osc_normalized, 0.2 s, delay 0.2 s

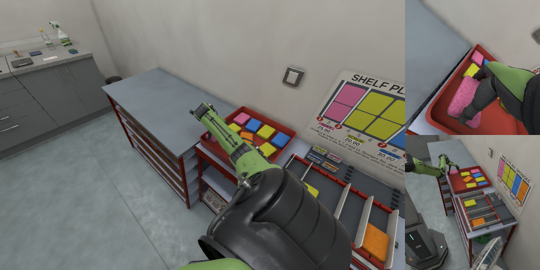R 465 -591 90, -7 -1 -100, -4 -100 1, 96, tips 16 -10 124, 21 100 126, 4 103 126, -12 99 121. Base. Head -49 46. Camera 103 -61 716, 46 -52 -72, -75 -66 0

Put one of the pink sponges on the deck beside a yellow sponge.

[0.003, -0.001, 0.009, 0.001, 0.006, -0.002, -0.95, -0.004, -0.006, -0.001, 0.000, 0.000, 0.000, 0.000, 0.000, 0.000, 0.000, 0.000, 0.000, 0.000, 0.000, 0.000, 0.000, 0.000]
